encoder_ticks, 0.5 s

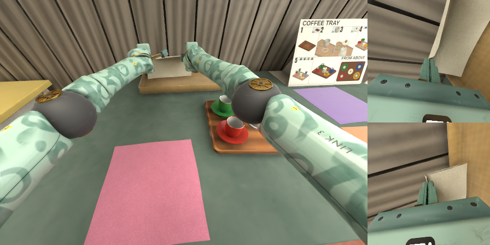R joints 114 -7 -100 15 -147 28 -34, 948 -98 129, 97 0 -24, -24 0 -97, 2. L joints 111 -3 -84 23 32 -33 -17, 945 96 129, 97 -1 -23, -23 -2 -97, 2. Torso joints 95. Base. Head -6 46. Camera 273 -8 342, 69 -7 -72, -10 -100 0
3340,1973,906,2219,381,2364,1656,2,3310,2018,1089,2314,2410,1674,1856,2,95,0,0,2048,1983,2570

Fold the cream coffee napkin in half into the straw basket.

3344,2005,895,2292,364,2406,1674,3,3299,2044,1097,2365,2431,1642,1848,3,95,0,0,2048,1984,2570
